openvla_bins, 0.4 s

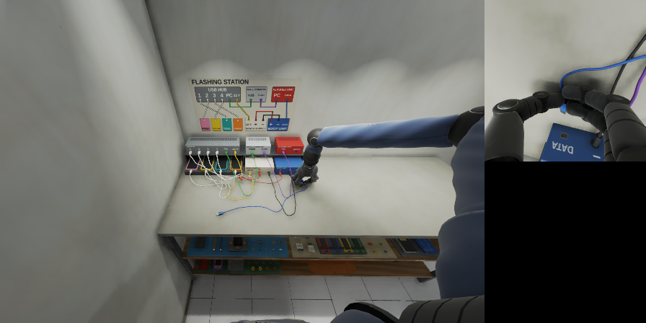R 380 134 996, 14 64 76, -98 17 4, 0, tips 0 -13 158, 15 4 159, -15 13 159. Base. Camera 761, 0 -76 -65

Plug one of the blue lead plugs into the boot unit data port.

128 128 128 129 129 128 40 128 122 129 128 135 128 128 133 129 128 128 128
